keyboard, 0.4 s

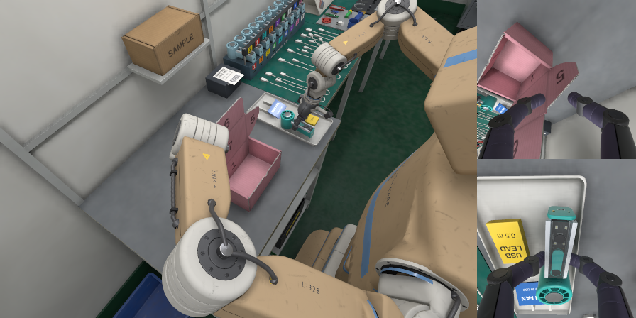R 175 797 719, -16 98 13, -63 0 -78, 21, tips 0 -19 145, 0 19 146. L -134 613 410, -8 91 40, -98 1 -21, 30, tips 0 23 146, 0 -23 147. Base. Camera 1644, -6 81 58, 100 7 0

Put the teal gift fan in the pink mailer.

R> a8 r56 s13 q5 x15 index 0 1 1 L> r1
